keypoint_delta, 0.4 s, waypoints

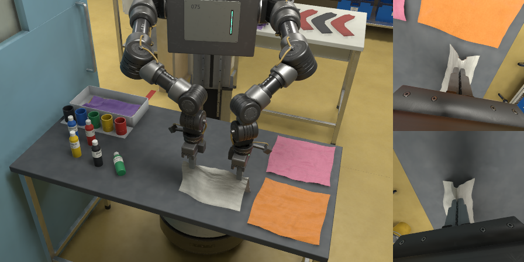R -1 1032 1151, 0 100 0, 32 0 95, 2. L 169 1032 1093, 0 100 0, -32 0 -95, 2. Base. Camera 1142, 1 61 80, 100 -1 0

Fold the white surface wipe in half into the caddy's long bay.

R503479510502501504499501496 L503479509499500497502500505 B500500500
